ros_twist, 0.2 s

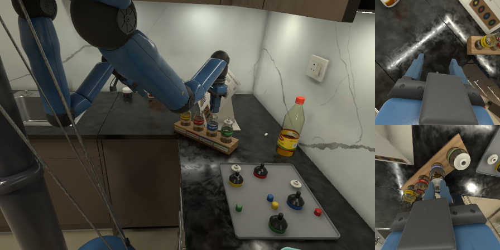R 638 -65 178, 0 0 -100, -36 -93 0, 17. L 481 309 185, 61 0 -79, 0 -100 0, 66. Base. Camera -138 -650 616, 63 61 -48, 71 -70 5

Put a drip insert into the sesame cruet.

right_twist: {linear: {x: 0.000, y: 0.000, z: 0.000}, angular: {x: 0.00, y: 0.00, z: 0.00}}
right_gripper: {position: 0.013}
left_twist: {linear: {x: 0.000, y: 0.000, z: 0.000}, angular: {x: 0.00, y: 0.00, z: 0.00}}
left_gripper: {position: 0.066}
cmd_vel: {linear: {x: 0.000, y: 0.000}, angular: {z: 0.00}}
